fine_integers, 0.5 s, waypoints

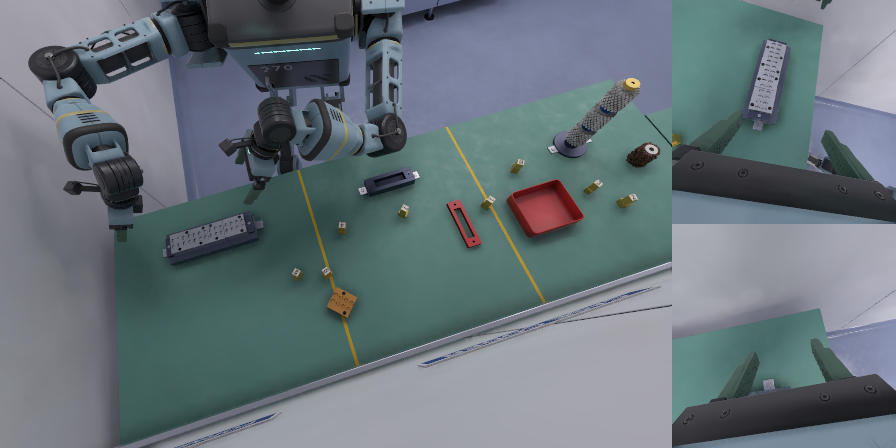R 575 -453 922, 15 -52 -84, -96 -27 -1, 72. L 497 -121 972, 14 -57 -81, -97 -25 1, 110. Base. Camera 912 125 1647, -38 -3 -92, 4 100 -5
57453,-45322,92244,21700,-16477,6499,7238,49699,-12103,97204,21095,-16339,6754,11000,0,0,0

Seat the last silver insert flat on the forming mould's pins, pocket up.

done
